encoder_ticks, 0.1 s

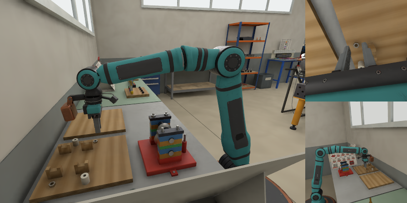R joints 8 10 90 0 80 -7, 750 -100 941, 0 0 -100, 2 100 0, 27. Base. Camera 667 551 1282, -23 -91 -34, -97 25 -1
2142,2159,3074,2048,2958,1966,27,0,0,2048

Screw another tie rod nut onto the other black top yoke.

2146,2184,3070,2047,2938,1844,27,0,0,2048
